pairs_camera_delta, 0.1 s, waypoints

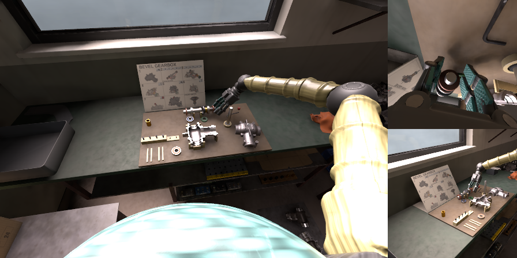R 150 -129 1016, -62 59 52, 15 74 -66, 46. Base. Head -2 49. Camera 734, 0 -66 -75

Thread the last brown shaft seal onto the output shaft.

position x=-14 y=+2 z=-2 rotation rx=+0.1 ry=+0.0 rz=+0.0 grip=-11 | head pan=+0.7 tilt=+0.0
